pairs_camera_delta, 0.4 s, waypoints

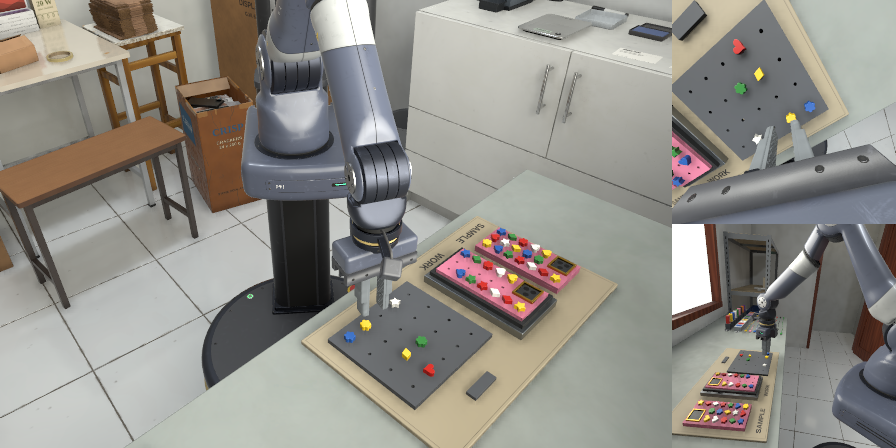R 54 116 838, 1 81 59, -89 27 -36, 22. Base. Camera 1470, -1 -81 -59

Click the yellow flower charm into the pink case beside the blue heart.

position x=-11 y=+18 z=+5 rotation rx=-0.5 ry=+2.2 rz=+1.9 | base forward=+0 left=+0 turn_left=+0.0
